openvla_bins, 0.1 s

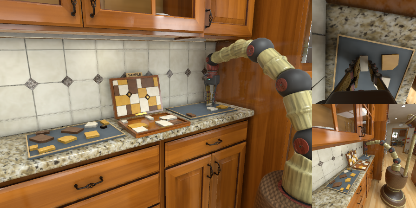R 367 -16 1384, 1 97 23, 67 17 -72, 26. Base. Camera 351, -2 -97 -23

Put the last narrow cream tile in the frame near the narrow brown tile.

127 123 125 129 125 127 43 128 128 128
